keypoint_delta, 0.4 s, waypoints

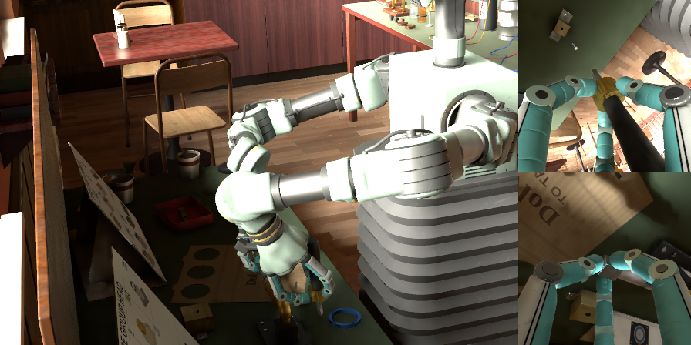R -56 861 1599, 3 99 -11, 26 -12 -96, 11, tips 0 -10 145, 14 7 146, -14 7 146. L 46 732 1250, 46 86 20, 6 -25 97, 26, tips 0 22 146, 15 -8 144, -21 -11 146. Base. Camera 952, -3 37 93, 100 7 0

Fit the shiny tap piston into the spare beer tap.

R506500479499499498497501506t502506497i470492480m531492479 L500500500499504486501496514t499486494i490504495m517514490 B500499500
